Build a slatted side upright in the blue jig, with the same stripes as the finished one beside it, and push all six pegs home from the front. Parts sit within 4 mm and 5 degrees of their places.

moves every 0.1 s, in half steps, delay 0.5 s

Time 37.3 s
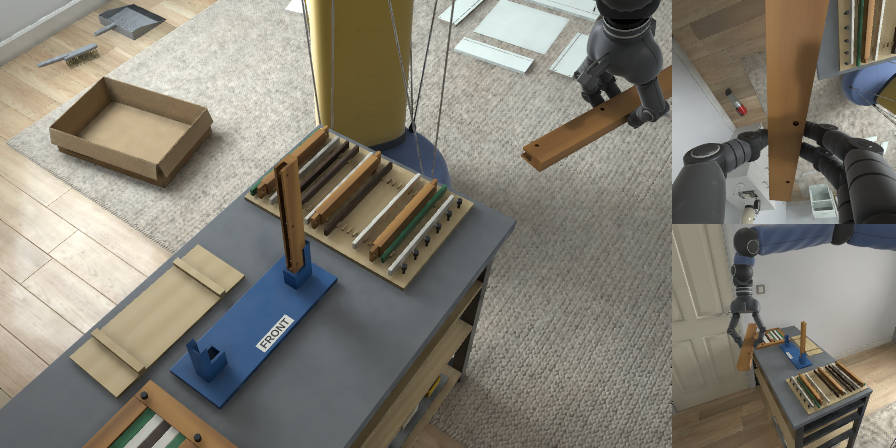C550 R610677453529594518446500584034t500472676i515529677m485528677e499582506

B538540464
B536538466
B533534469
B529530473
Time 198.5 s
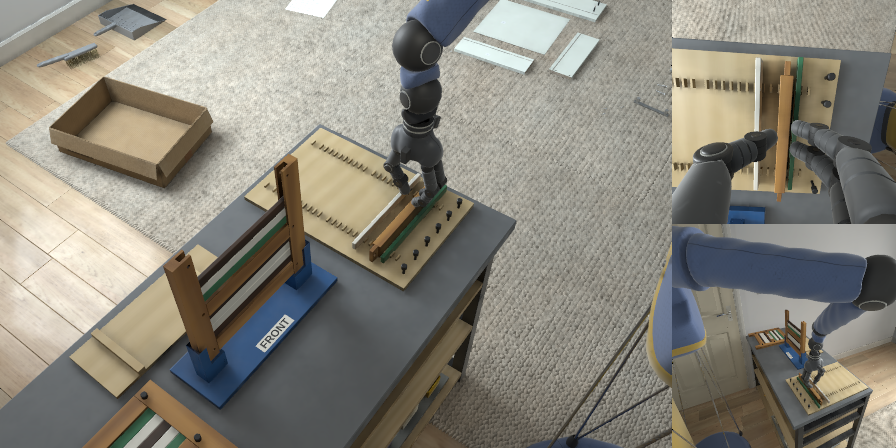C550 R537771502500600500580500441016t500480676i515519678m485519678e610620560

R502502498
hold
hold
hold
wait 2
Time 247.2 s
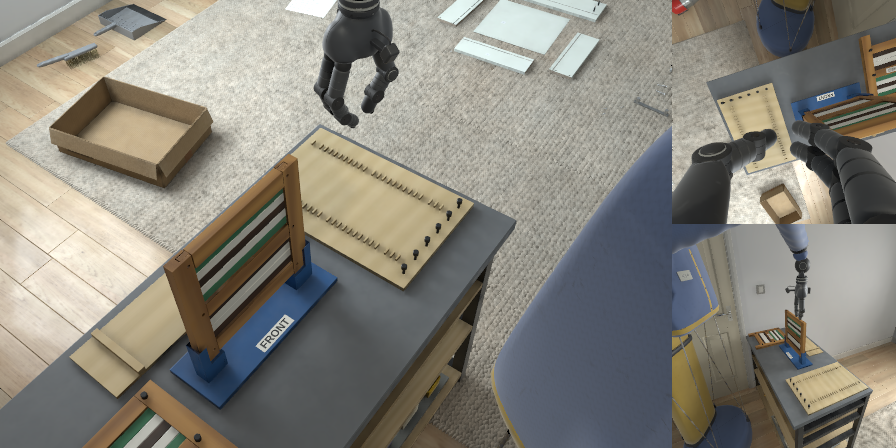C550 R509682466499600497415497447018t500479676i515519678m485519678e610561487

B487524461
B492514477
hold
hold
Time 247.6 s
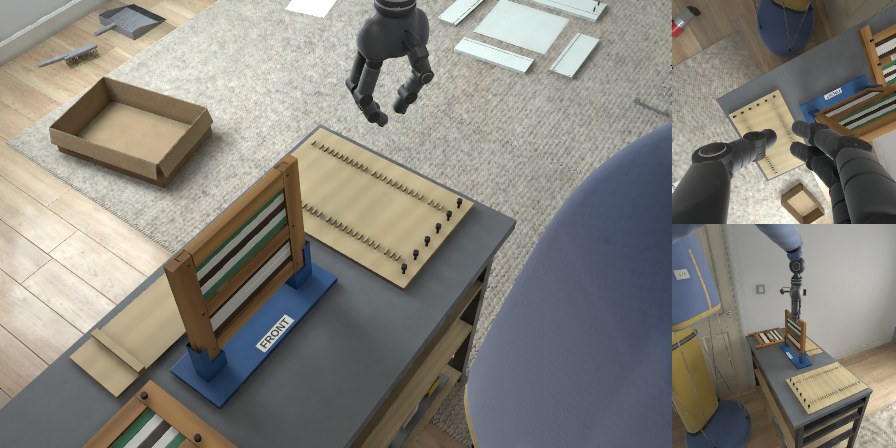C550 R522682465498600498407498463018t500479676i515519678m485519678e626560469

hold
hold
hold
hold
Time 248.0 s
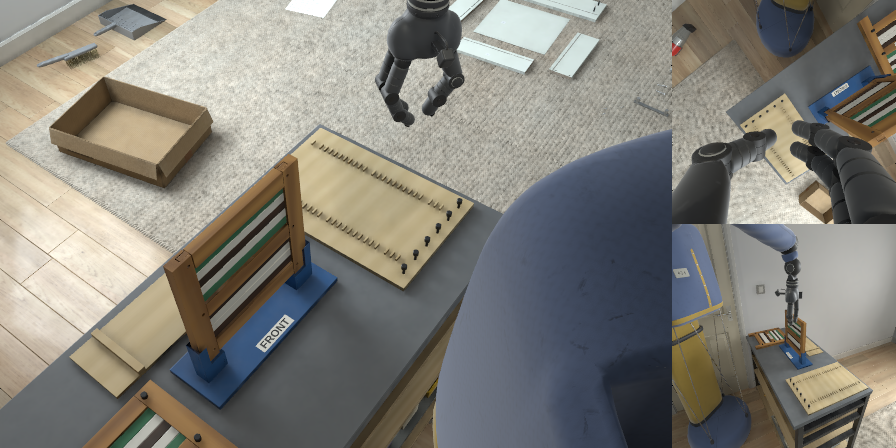C550 R532682465498600498403497474018t500479676i515519678m485519678e637561456

hold
hold
hold
R498520498500508500500
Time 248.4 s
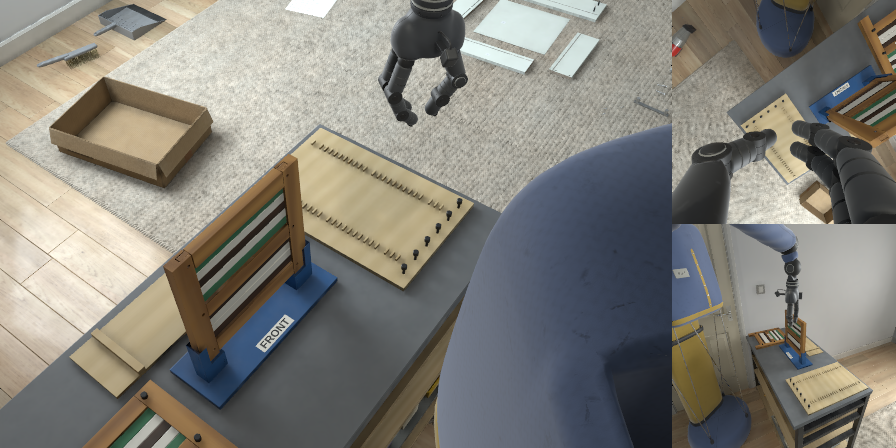C550 R533682465498600498403497474018t500479676i515519678m485519678e637561456

R498544496502520500500
R496568494502530498500
R496584496502536498500e485564515
R496598496502542498500e485574515
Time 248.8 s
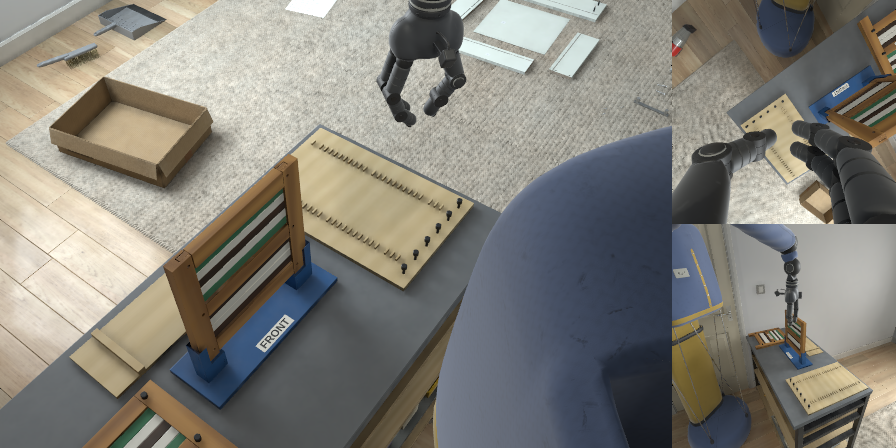C550 R533682465498600498403497474018t500479676i515519678m485519678e636561456

R498606494502546500500e487586516
R498606494502546500500
R498604496504546498500
R498606496504544498500
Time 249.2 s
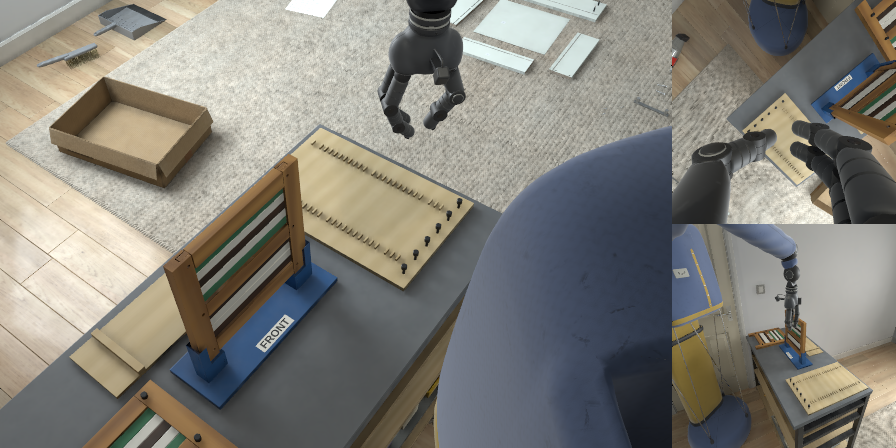C550 R533691465498600499401498488018t500479676i515519678m485519678e635568458

R498608496504546500500
R498606494504546500500e488588500
R498604496502546498500e480582497
R496606496502546498500e482590493
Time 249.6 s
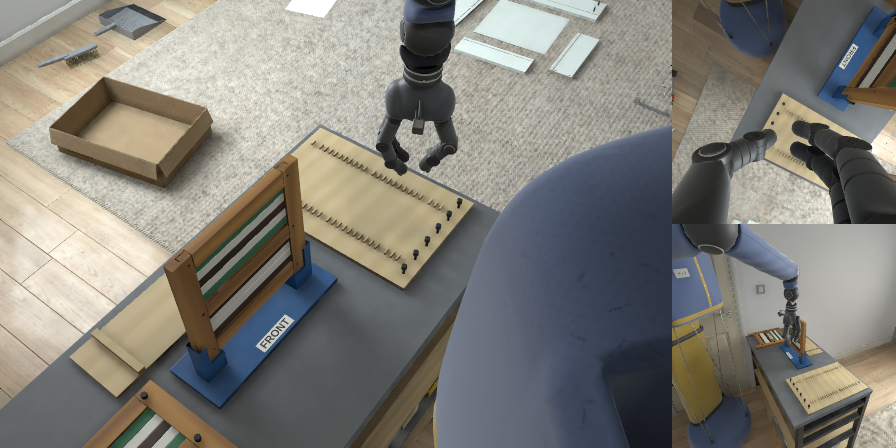C550 R533715464499600500402499522018t500479676i515519678m485519678e632586461

R498608494504544500500e488598490
R498594498504538500500e490582488
R500588496502530500500e486572487
R498564498502516500500
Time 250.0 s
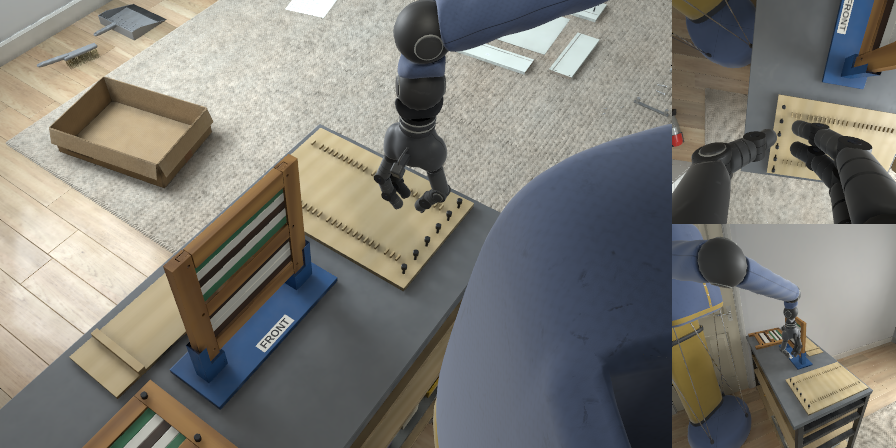C550 R533739464501600501416500555018t500479676i515519678m485519678e629606462

R498542498502506500500
R500520498
hold
hold
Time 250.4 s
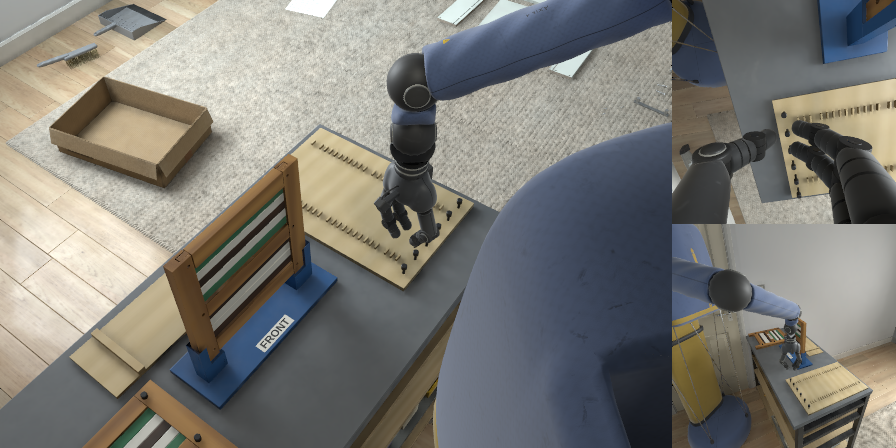C550 R533763464502600502439500579018t500479676i515519678m485519678e625625460

hold
hold
R496496498
R492494498
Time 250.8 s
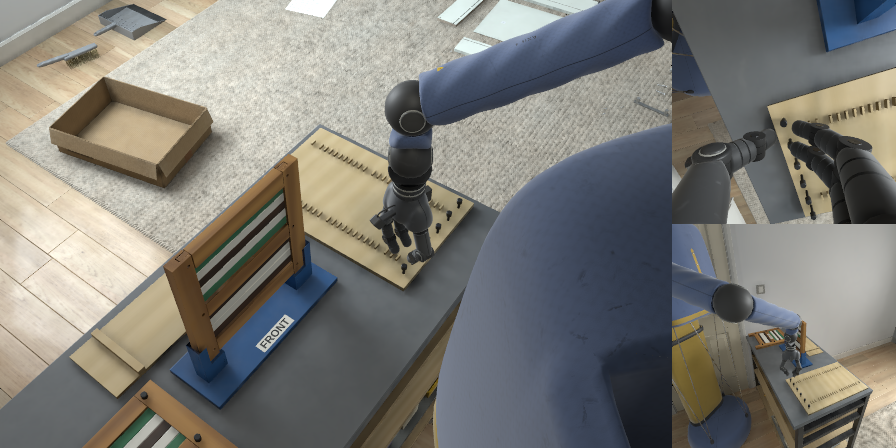C550 R533773464503600502445500584018t500479676i515519678m485519678e623633458

hold
hold
hold
hold
hold
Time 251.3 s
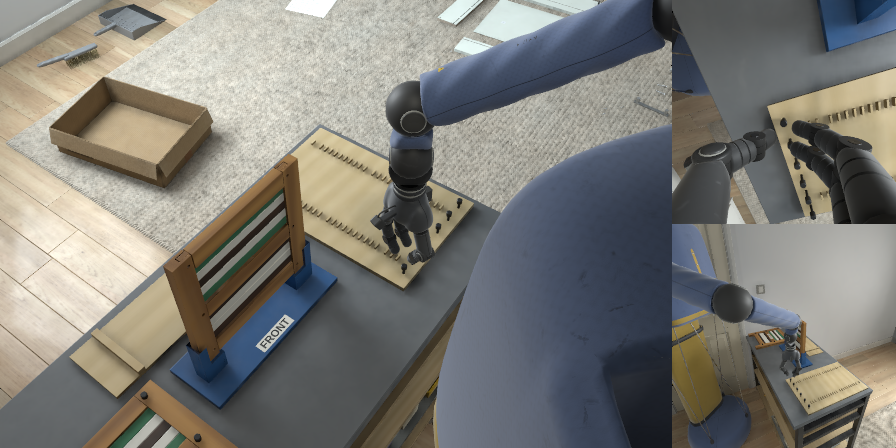C550 R533773464503600503445499584018t500479676i515519678m485519678e624633458

hold
R502516500
R506534500
R506542500
R504540500e492524494
R502534498
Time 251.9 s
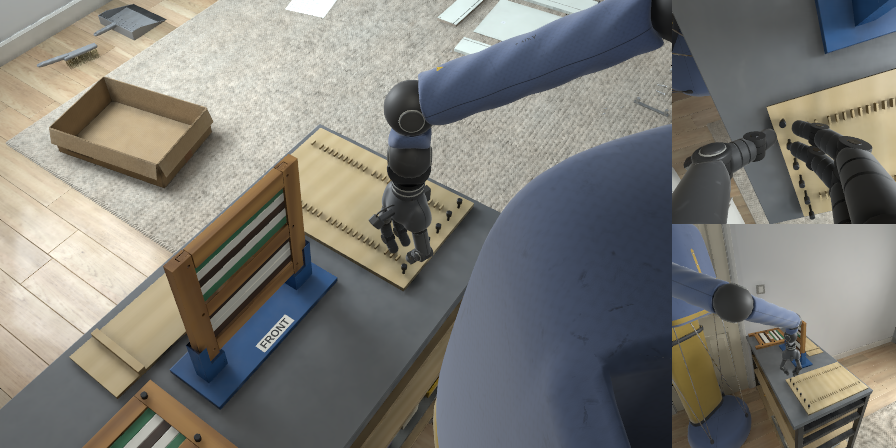C550 R532773464503600503445499584018t500479676i515519678m485519678e623633458

R498520498t500504500i500495500m500496500
R498508498t500505500m500495500
R498502498i500495500m500495500
R498500498t500505500i500494500m500495500
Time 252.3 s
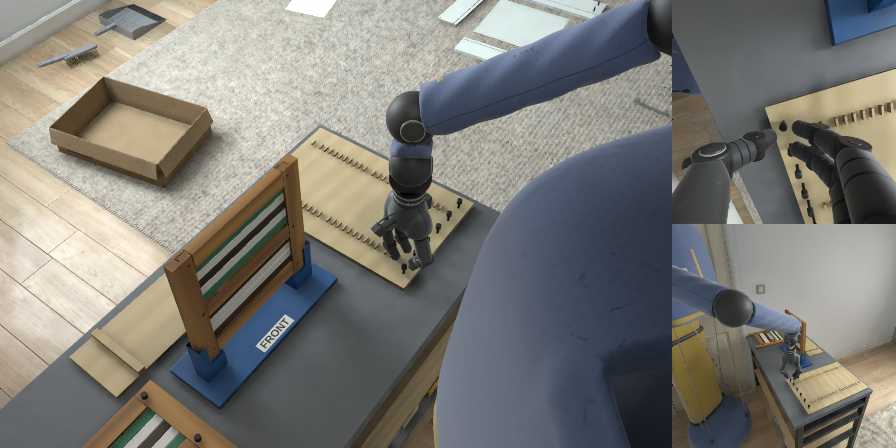C550 R533781464503600502445500584018t500479676i515519678m485519678e623637457

R498502498t500505500i500495500m500495500
Rt500502500i500498500m500495500
Rt500499500i500500499m500495500
Rt500502499i500496498m500499499
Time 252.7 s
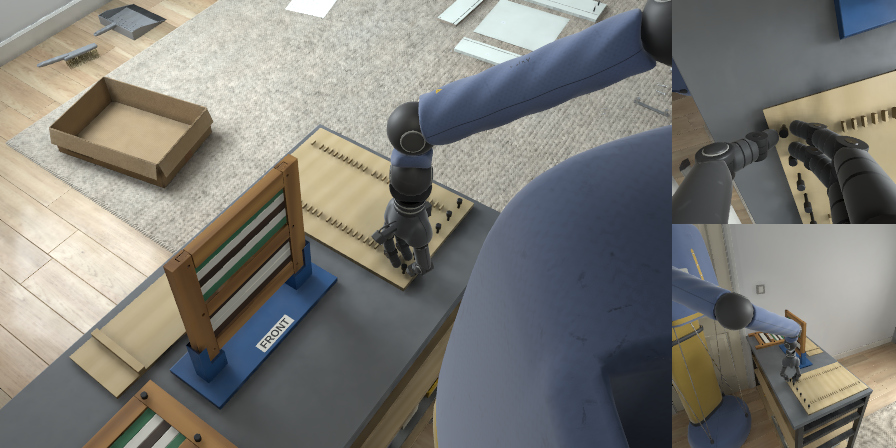C550 R534785464503600502445499584011t500483676i515516678m485516678e622640456

Rt500506498i500494498m500498499
R500496498t500510496i500491497m500496497
R500486498t500511496i500491497m500495498
R498474500t500509496i500490496
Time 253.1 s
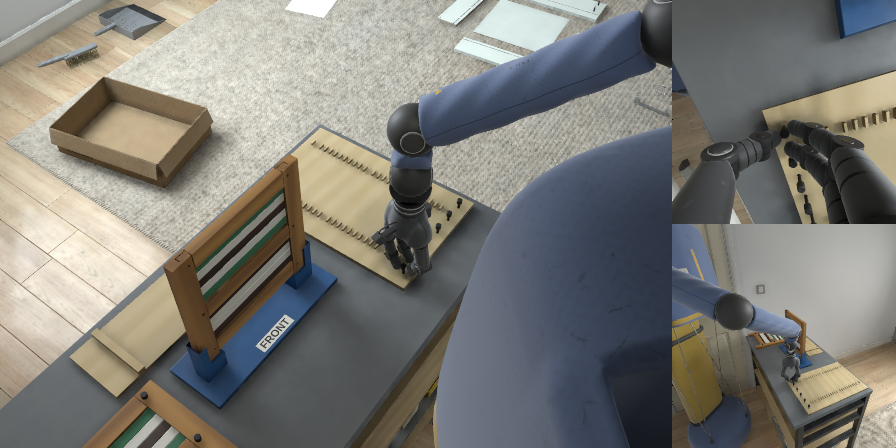C550 R534785464503600502445499584004t500486677i515513679m485511678e622641456

R498466500
R498462498500500502500t500507497i500489496
R492460494504502508500e528480507
R486466487507504516500e546486506
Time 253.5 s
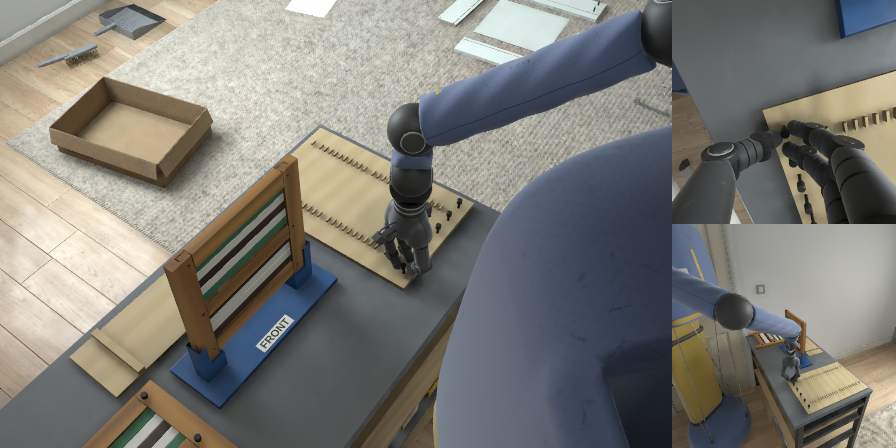C550 R534785464503600502445499584000t500487676i515513679m485507676e622641456

R479480483509506524500e564506500
R477492483511508530500e580528493
R473500479513510534500e584534489
R473502479513510536500
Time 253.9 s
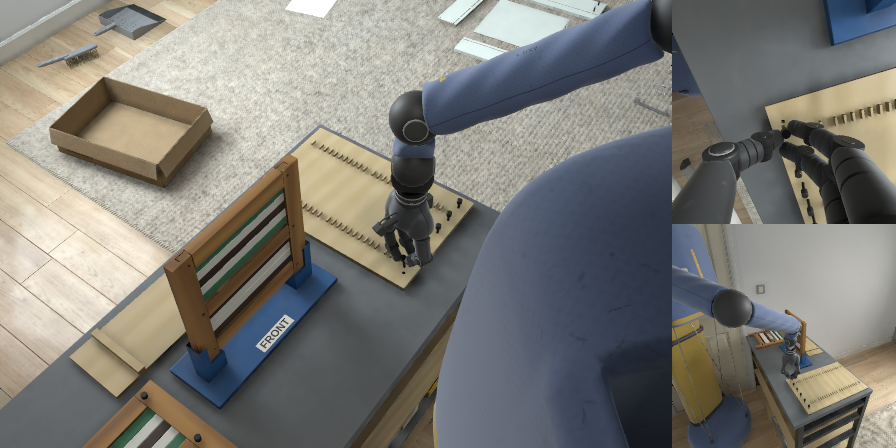C550 R533778465501600503445498584000t500489676i515514679m485504676e624637457

R471500479513510536500
R473502479513510534500
R473502479515510535500e569556471
R473502479515510537500e565556468
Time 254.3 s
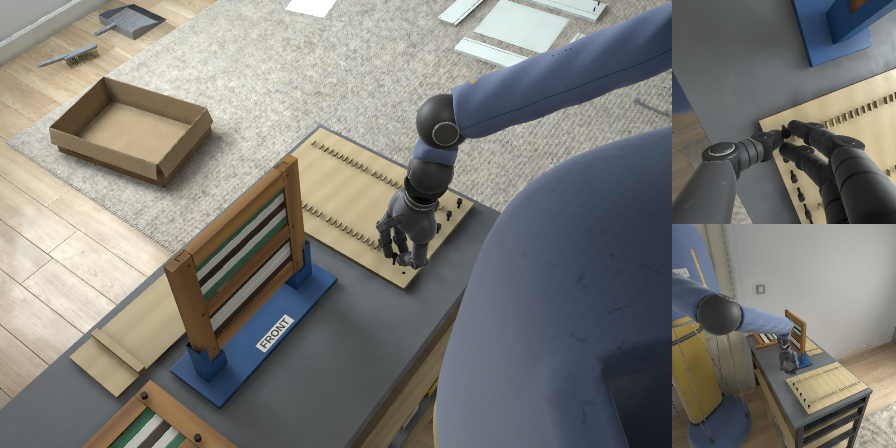C550 R528774461482598511452481586000t500489676i515514679m485504676e637637458

R473504479515508537500e559562464
R473504479515508537500e550566460
R473504481515510537500e540568457
R473504479515510537500e528576455
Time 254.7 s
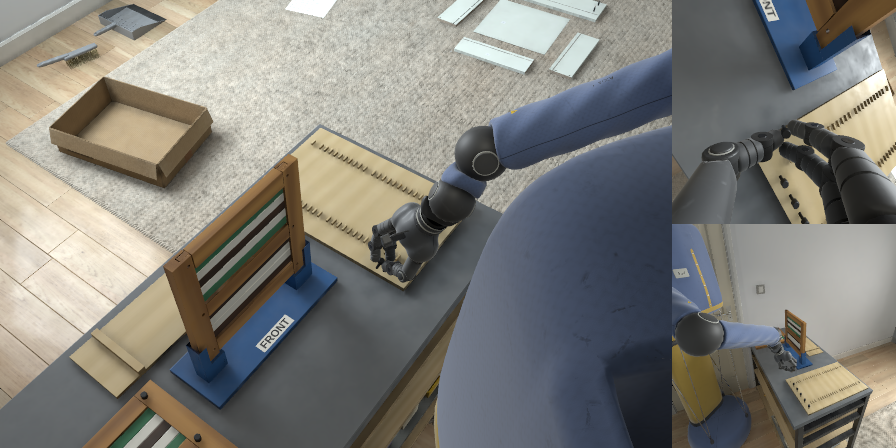C550 R522775458460589523466462586000t500489676i515514679m485504676e653647453

R471504479515510537500e516578455
R471504479515510537500e502584450
R471504481517510537500i500488495e492586446
R471506481517510537500e482590443
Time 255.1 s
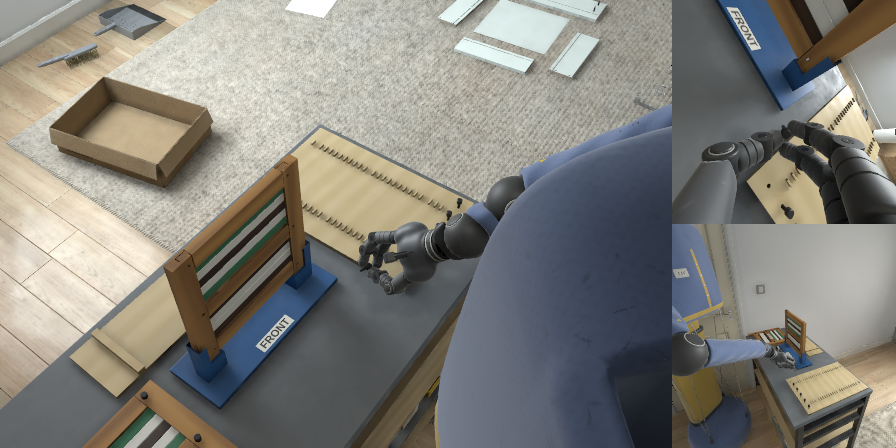C550 R515775454441573535483447583000t500489676i515514679m485504676e664659447

R471506479517510537500e474590439
R471506479517510537500e466590435
R469506479517512537500e456590432
R469506481515512535500e451586430
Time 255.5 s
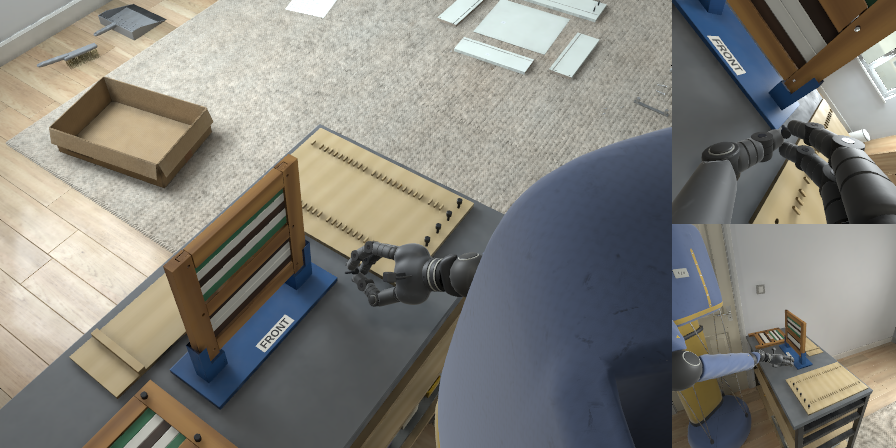C550 R509775450428552546504438578000t500489676i515514679m485504676e667675437

R464506487513510532500e444574434
R460504497513508527500e440560446
R460502507509506516500e447536466
R467500515
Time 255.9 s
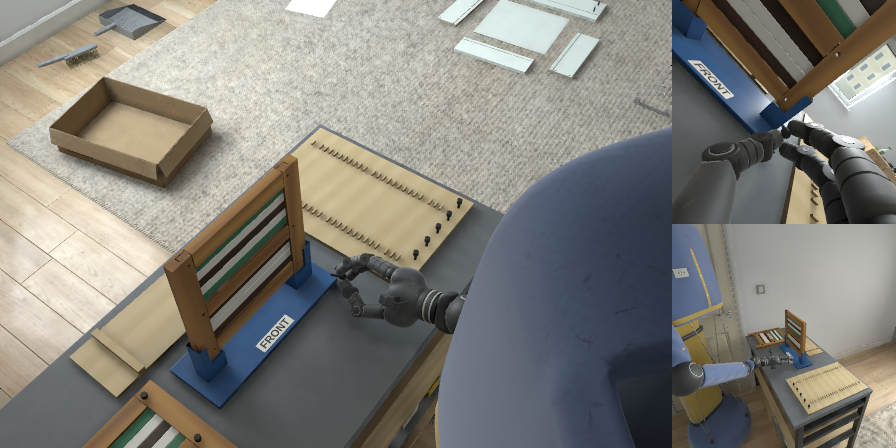C550 R503776447421526555527434570000t500489676i515513679m485504676e661693425

R480498509
hold
R500500498
hold
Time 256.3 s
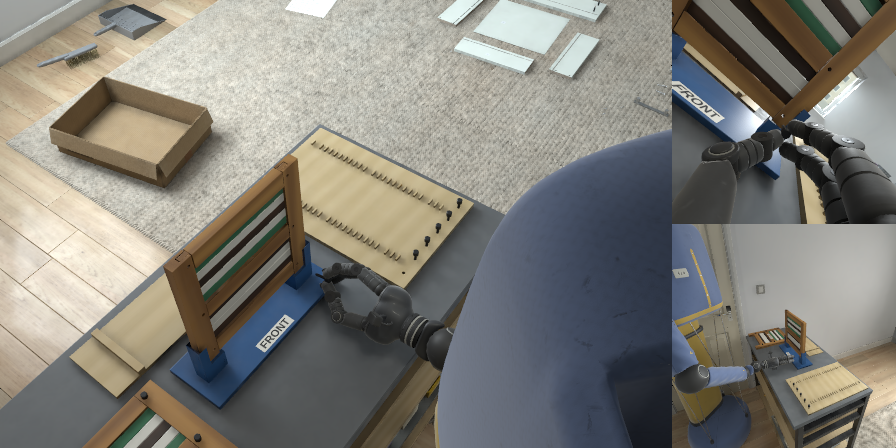C550 R495776445421504561545436562000t500488676i515513679m485504676e649709412

hold
hold
hold
hold
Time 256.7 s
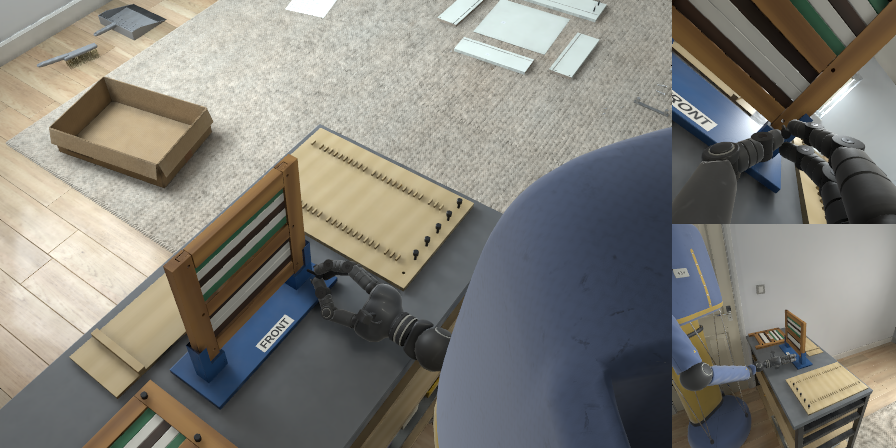C550 R491776448422503562546436561000t500488676i515513679m485504676e644710411

hold
R494498500496502504500
R490500502494502510500
R488502504494504512500
R488500506492504512500t500506498i500487495
R488500502492504512500
R488500504494504512500
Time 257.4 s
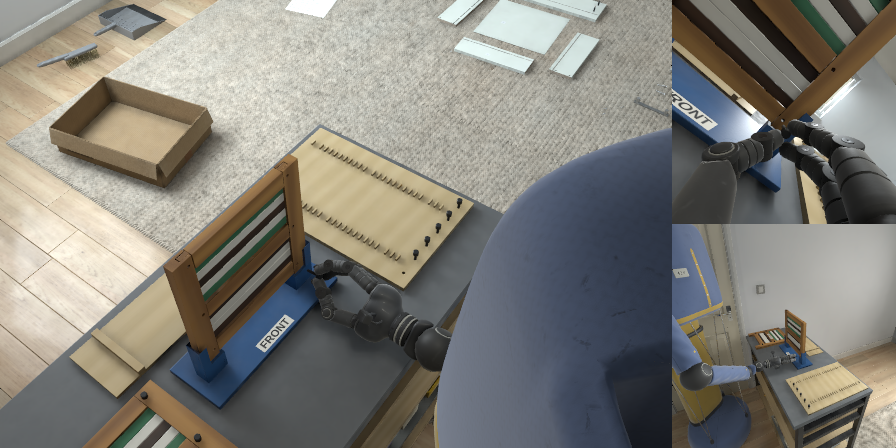C550 R492776448422503562546436561000t500488676i515513679m485504676e644711411

R488500504494504512500e479512485
R486502503492504510500e480510487
R486500505496504506500e482508491
R484498507
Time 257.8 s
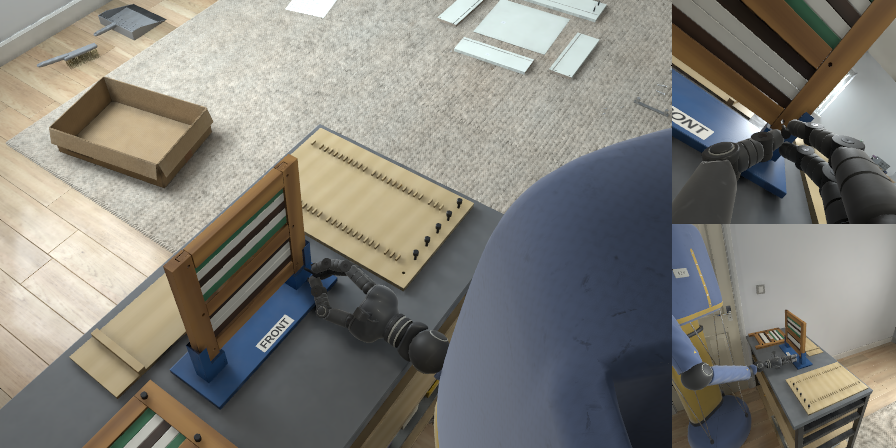C550 R489777449423500564553444563000t500488676i515513679m485504676e642714407

R484498507
R488498508
R488498508
R488498508498500500500
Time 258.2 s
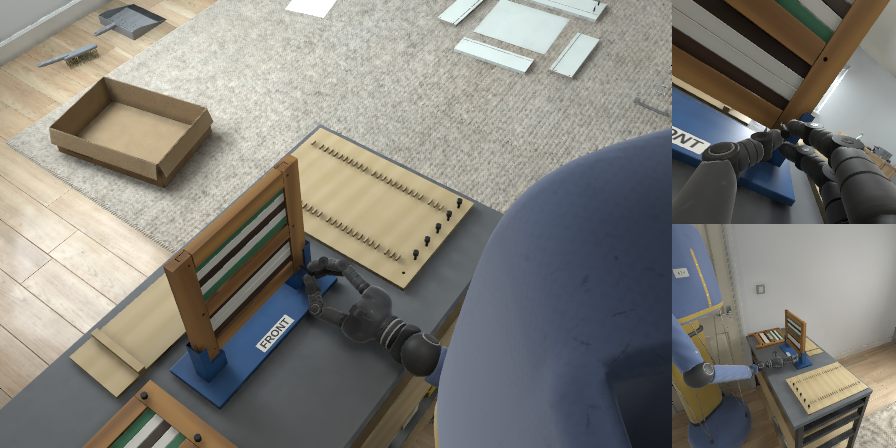C550 R487777450425497566559452565000t500488676i515513679m485504676e638716403

R490498504
hold
R494498500
hold
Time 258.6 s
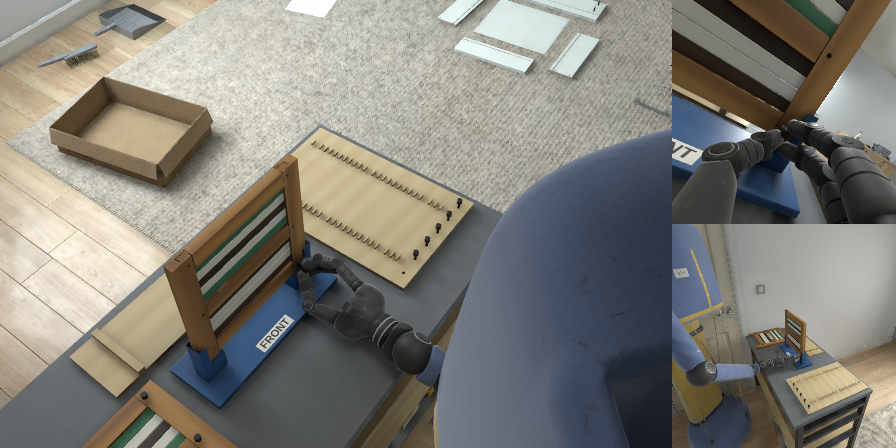C550 R484777452426496567560453564000t500488676i515513679m485504676e635717403

hold
hold
hold
hold
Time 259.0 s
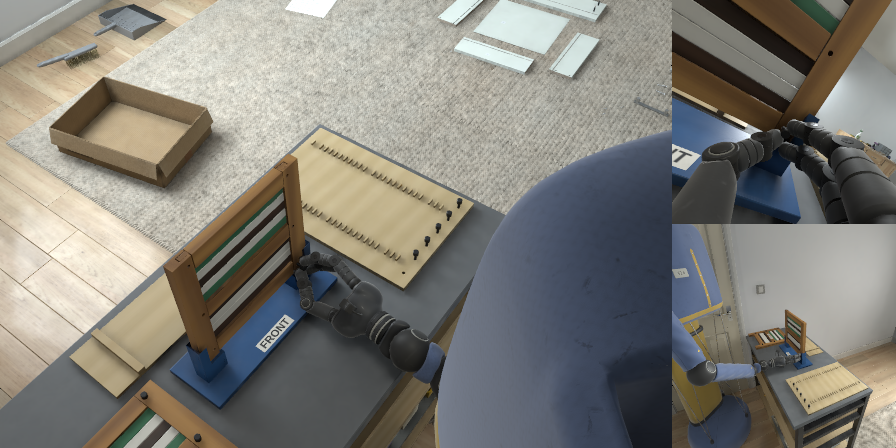C550 R483777453426497567561454565000t500488676i515513679m485504675e634717403

Rt500504499i500494498
Rt500499500i500499500
Rt500498500i500501500m500502500
Rt500497500i500502499m500503500
Rt500495500i500503499m500505500
Rt500493501i500504499m500509502
Rt500492502m500513504
Rt500491502m500515505
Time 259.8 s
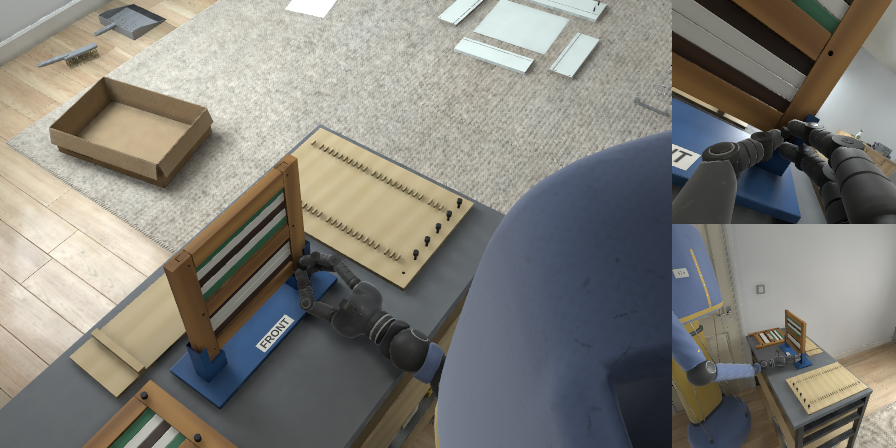C550 R483777453426497567561454565000t500488676i515514679m485504675e634717403

Rt500491502i500502500m500515505
R498500498t500491502i500501500m500514505
R502500496t500491503i500499500m500513505
R508500490t500494502i500501500m500508503
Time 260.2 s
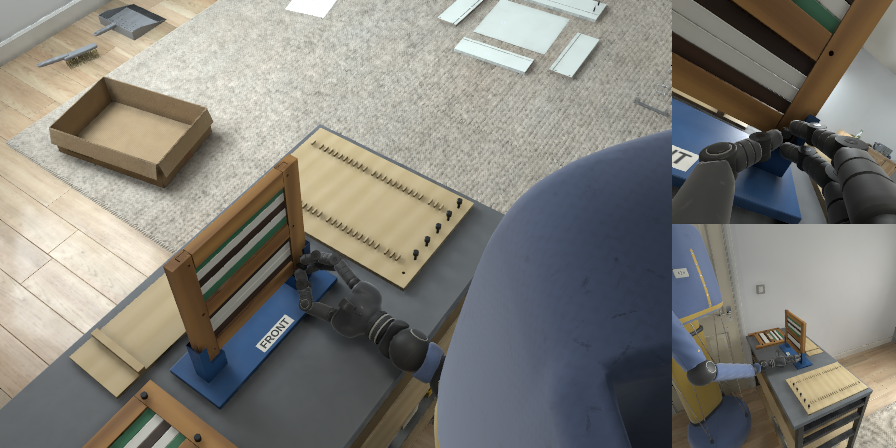C550 R483777453426497567561454565002t500487675i515516678m485506674e634717403

R515500487t500501500i500498499m500498499
R517502483t500507498i500496499m500490497e514498503
R515500487t500511496i500493498m500488496
Rt500509497
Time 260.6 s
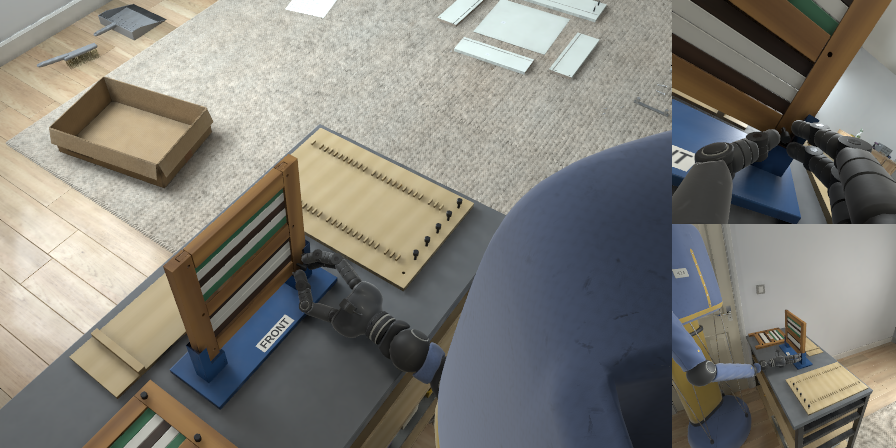C550 R483777453426497567561454565013t500483675i515519678m485517677e634717403

Rt500496502i500502501m500501501
Rt500493503m500504502
hold
hold
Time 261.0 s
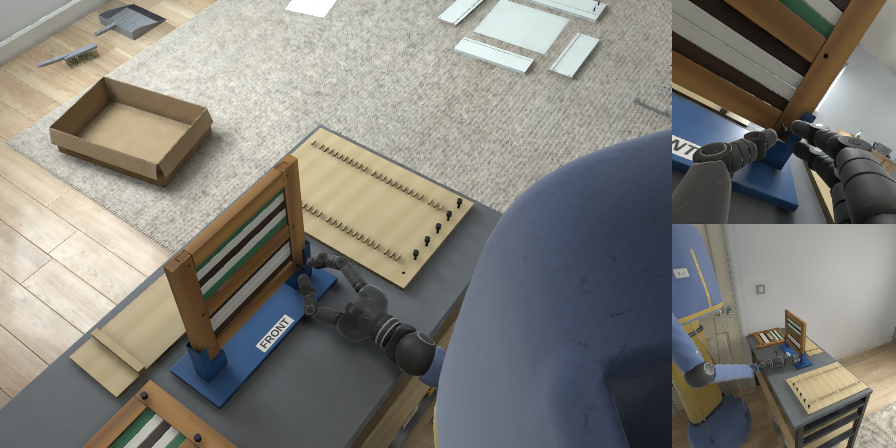C550 R486777451426497567560454565015t500481676i515518677m485520678e637717403

hold
hold
hold
R514490505
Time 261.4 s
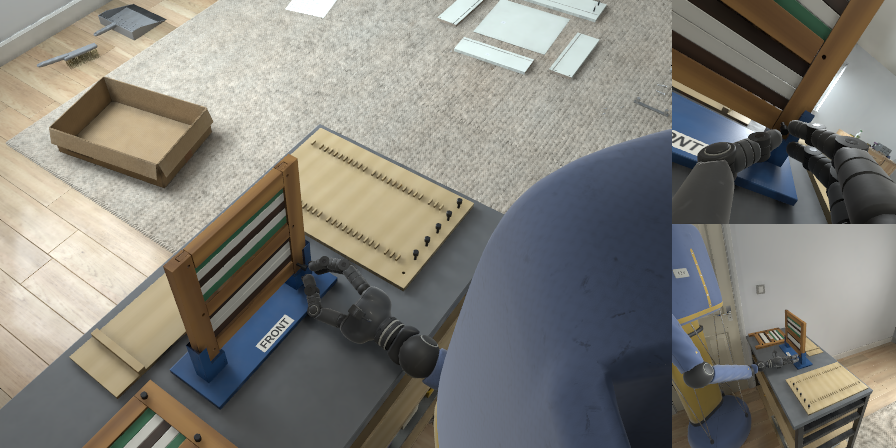C550 R487777450426497567560454565009t500484676i515515677m485515677e638717403

R526484509
R522484511
R510488508
R498494506
R492498504
R490498502
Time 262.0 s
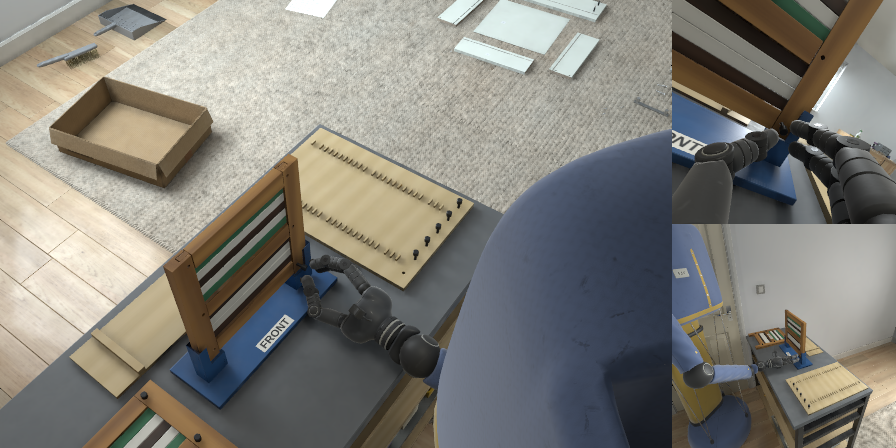C550 R488777450426497567561454565013t500481677i515517678m485517678e639717403

R490498502
R490496500e490496506
R490496500
R486496503
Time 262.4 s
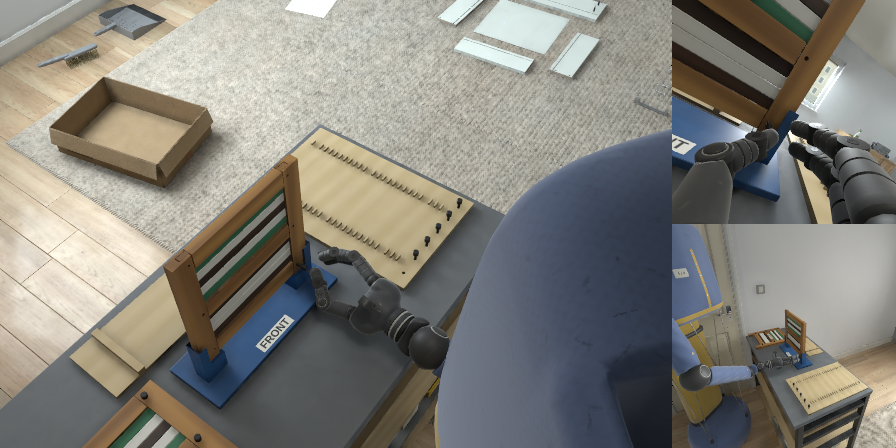C550 R491774453426497567560454565013t500481677i515517678m485517678e643715405

R488498506
R490498504
R492498504
hold
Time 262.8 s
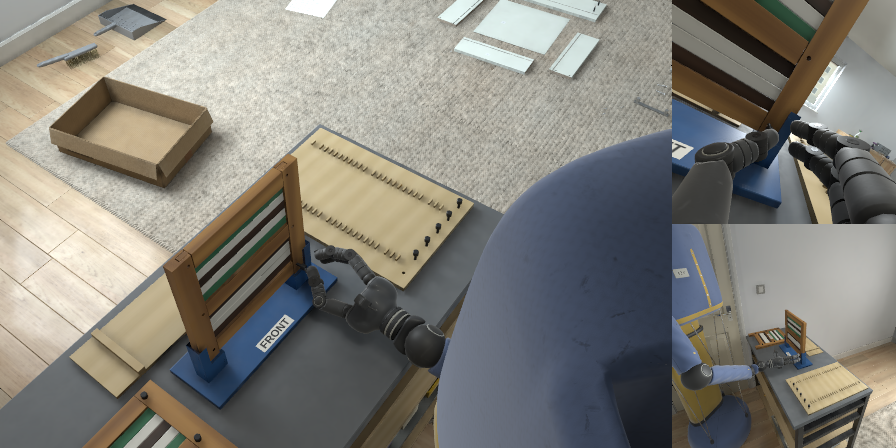C550 R490774453426497567560454565013t500482676i515517678m485517678e641715406

R496498502502500500500
Rt500498501
hold
Rt500497501
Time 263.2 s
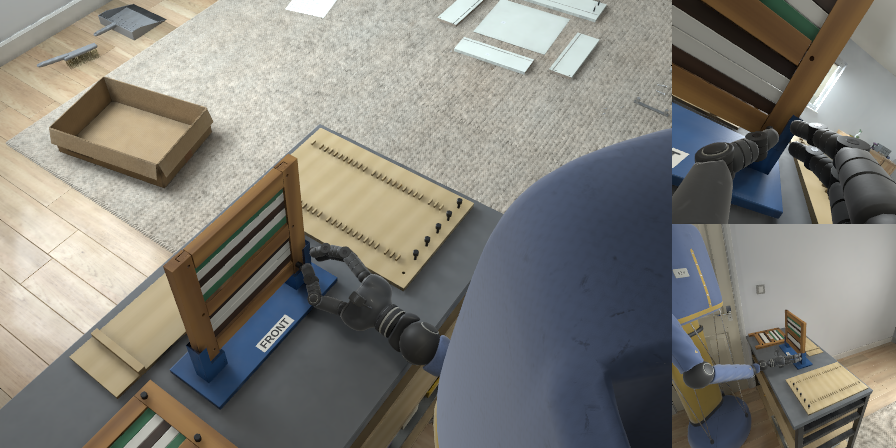C550 R487774455426497567560454565013t500482676i515517678m485517678e639715406

R504496496
R514496489t500495501i500502500m500502500
R531498477500500498500e530496503
R543498472498498494500t500499500i500502500m500502500e546488512
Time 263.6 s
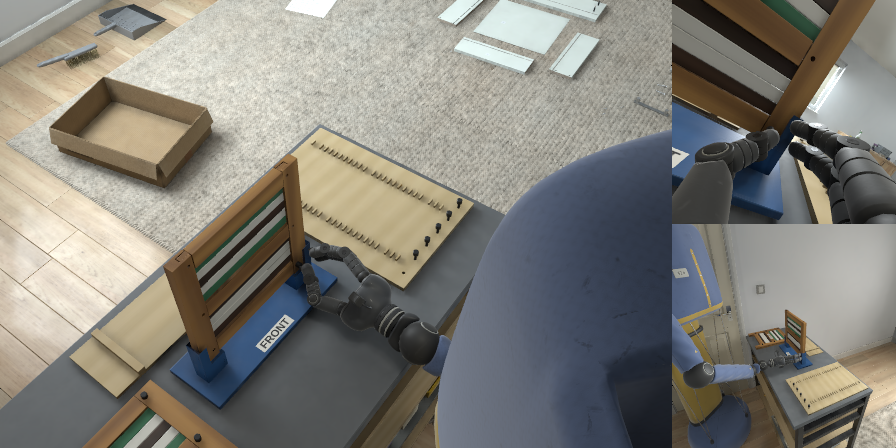C550 R487774455426497567560453565012t500482676i515517678m485517678e639715406

R545496486495494486500e561466534
R540494503493490476500
R533492515491488470500
R529492517489486468500
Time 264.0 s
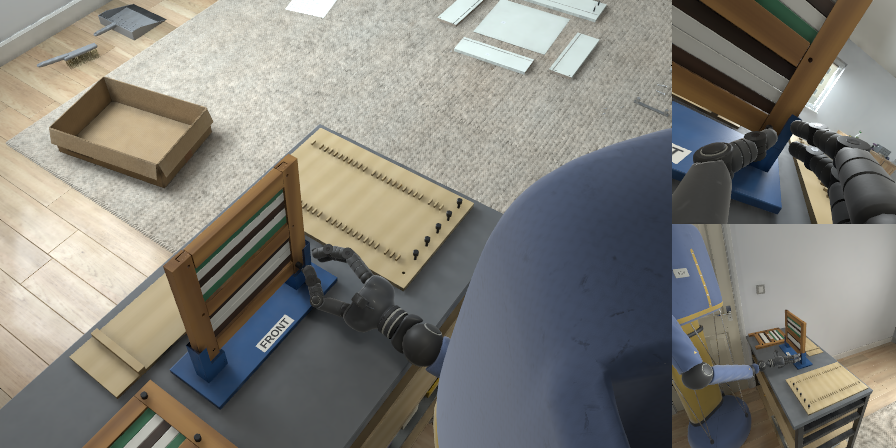C550 R489774453426497567560453565017t500479677i515518678m485518678e641715406

R529490517489484466500e553410574
R529490515491486468500e543408570
R529490517489486468500
R527492515489486466500
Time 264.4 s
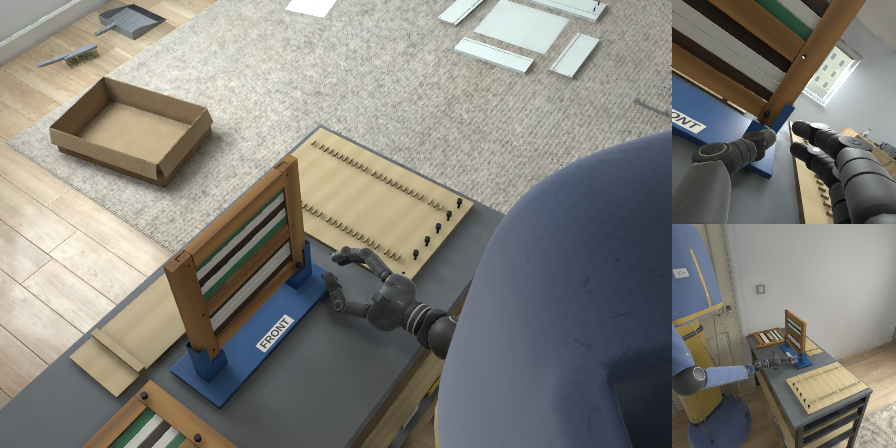C550 R499773451423510563550449570018t500478677i515519678m485519678e653708412

R529490517489486466500
R529490517489486466500e516406557
R529492519489486466500e504406554
R527492519487486466500e496412548
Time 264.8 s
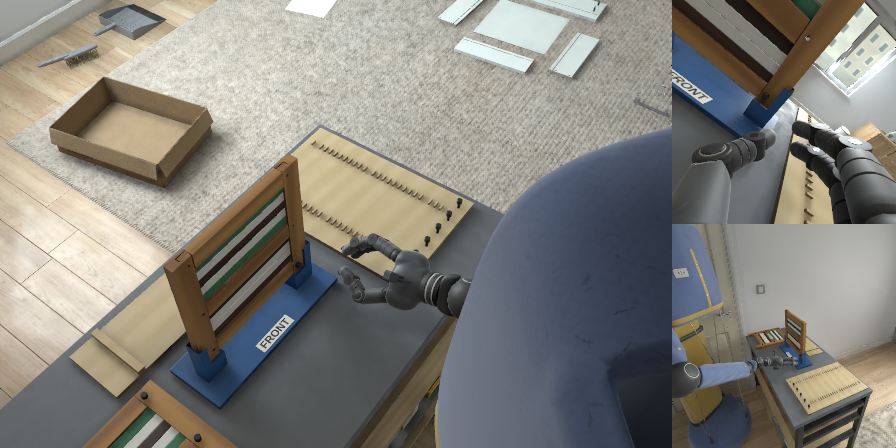C550 R506773455423533554530444577018t500479677i515519678m485519678e665691426

R525492517487486466500e488418544
R525492517489486466500e476422543
R527492519489488466500e466424541
R527492519487488466500
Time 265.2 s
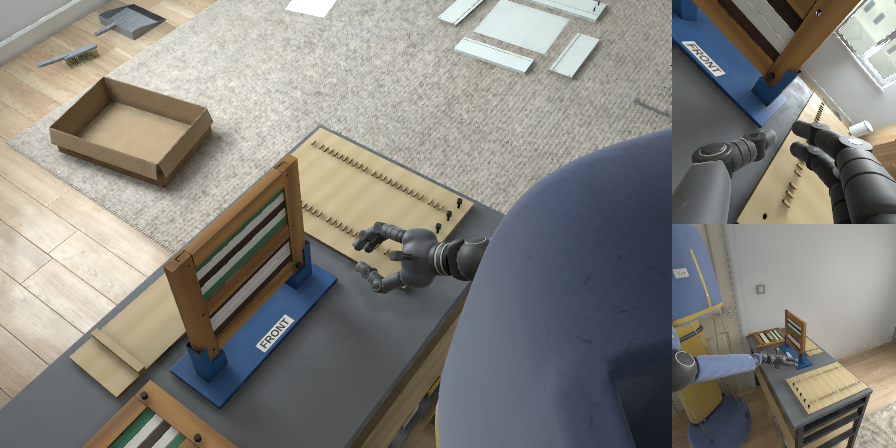C550 R513772459429556543508445583018t500479677i515519678m485519678e671672438

R525492519487488466500
R525492519489488464500
R525492517489486464500e435440530
R525494517489486466500e427440527
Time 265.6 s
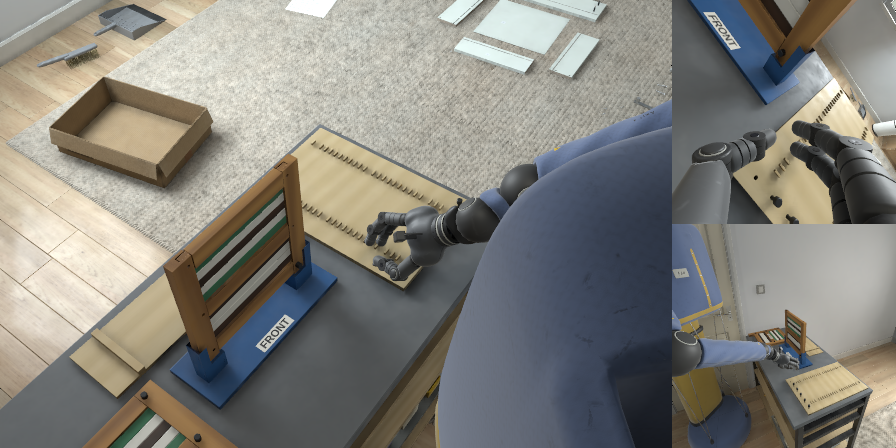C550 R520771462441574532487452587018t500479677i515519678m485519678e669655447

R525496517489488466500
R525494517489490464500
R523492517489488464500
R523496517489488466500
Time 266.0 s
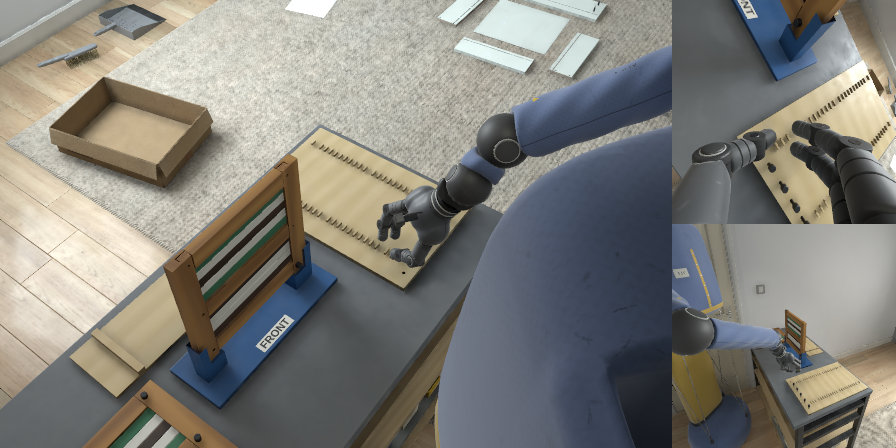C550 R527770466459589521469465588018t500479677i515519678m485519678e660642454

R521504515489490470500e418478505
R518514511491492474500
R508522506497494484500
R500528502498498492500
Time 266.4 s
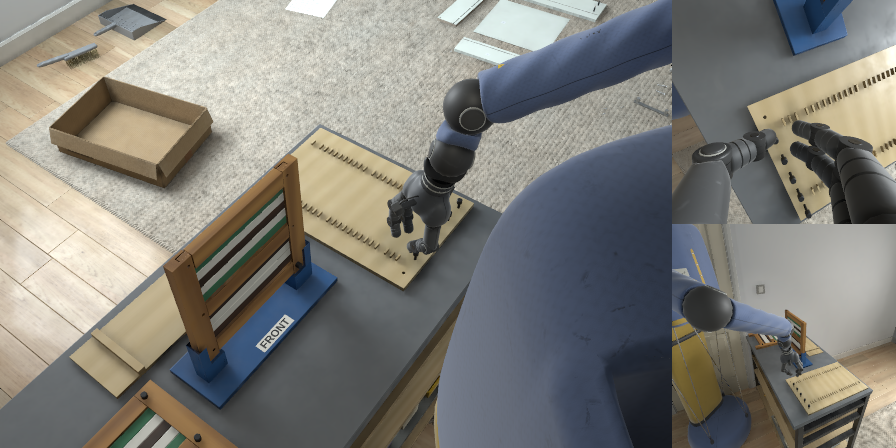C550 R535770470481598511454482587018t500479677i515519678m485519678e646630459

R500518500
hold
hold
hold
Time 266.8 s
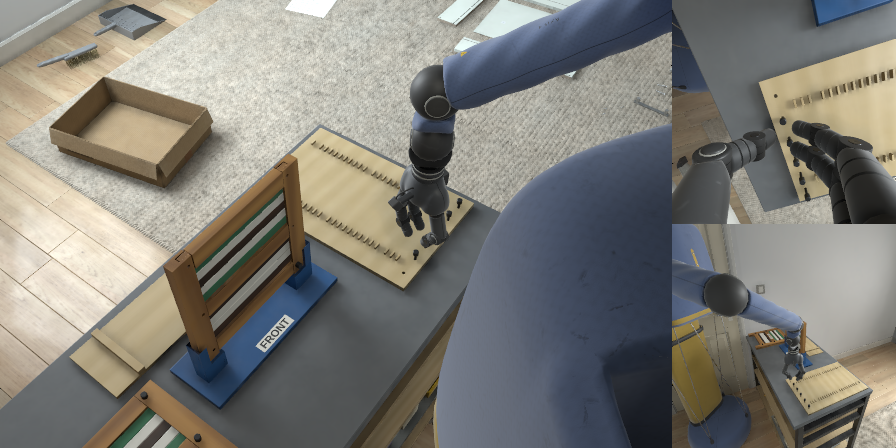C550 R540772473500600503445498584018t500479677i515519678m485519678e630625460

hold
hold
hold
hold
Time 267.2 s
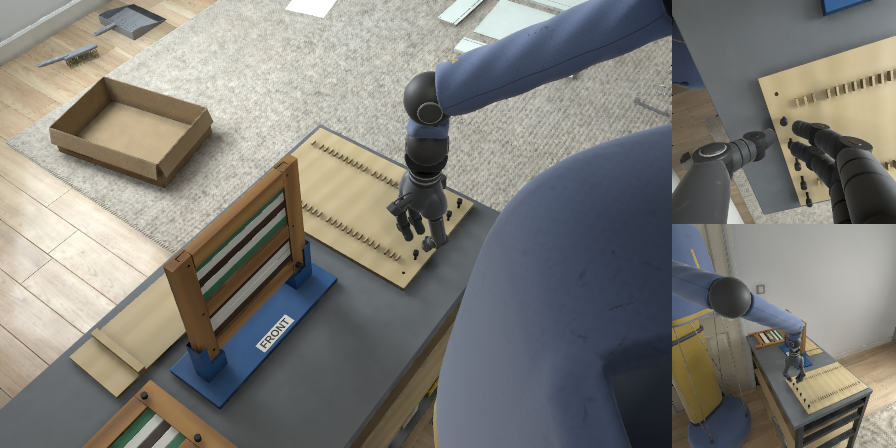C550 R540775474503600502445499583018t500479677i515519678m485519678e627628460

R498514498
R498528498502500500500
R498534498
R498530498e488518496
R498524498e490516496
R498514498t500505500i500496500m500496500
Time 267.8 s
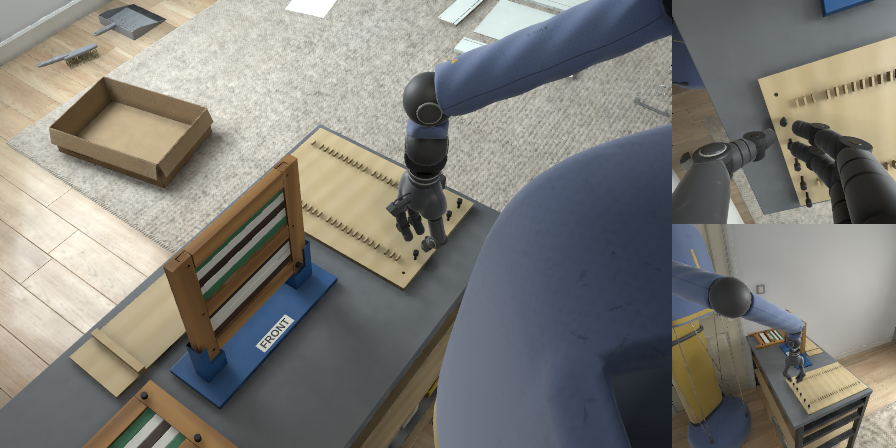C550 R540776474503600503445499583018t500479677i515519678m485519678e626629459

R500508498t500506500i500495500m500495500
R500504498m500495500
Rt500506500i500495500m500495500
R498500498t500506500i500495500m500495500
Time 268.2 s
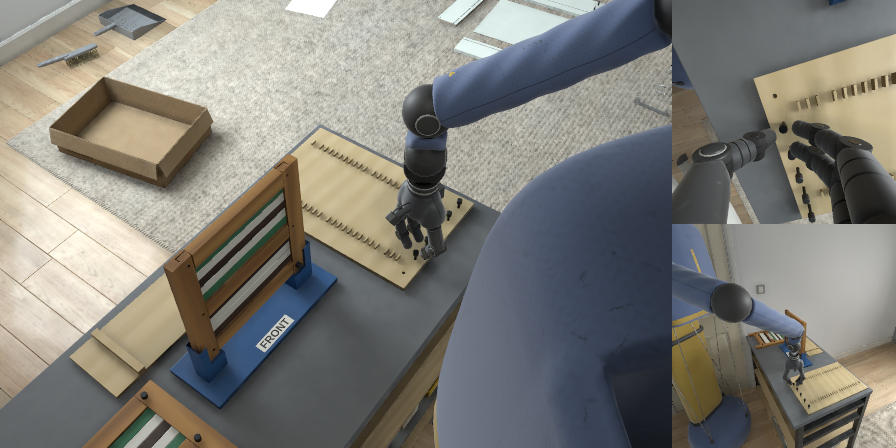C550 R540783474503600503445499583018t500479677i515519678m485519678e624632458

Rt500503500i500499500m500495500
Rt500500499m500495500
Rt500503499i500497499m500499500
Rt500507497i500494498m500497498
